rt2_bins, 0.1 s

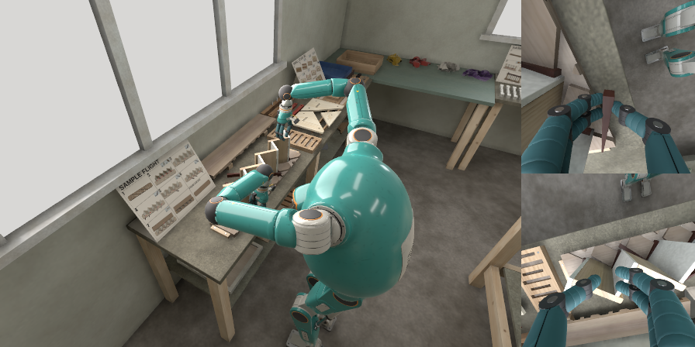R 451 -397 239, 0 0 -100, 19 98 0, 20, tips 0 -19 145, 12 18 147, -12 18 146. L 385 -20 61, 11 9 -99, -92 39 -7, 7, tips 0 12 145, 12 -13 147, -12 -13 146. Base. Camera -98 733 1064, 40 -65 -65, -86 -52 -1

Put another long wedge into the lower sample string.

0 128 128 128 128 128 128 214 128 128 128 128 128 128 128 128 128 128 116 129 127 128 118 255 128 128 128 128 128 128 128 128 128 128 128 128
